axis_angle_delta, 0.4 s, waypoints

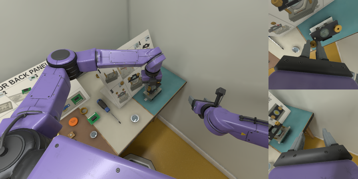R 500 -188 142, 76 10 -64, 13 -99 0, 62. L 510 64 126, -1 0 -100, 43 -90 0, 23. Base. Head 18 56. Camera 118 22 677, 53 17 -83, 31 -95 0

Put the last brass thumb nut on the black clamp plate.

right position: 0.0 0.0 0.0
left position: 0.9 -0.2 -1.6; rotation: 0.01 -0.03 1.00 18.6; gripper: 1.3
base: 0.0 0.0 0.0
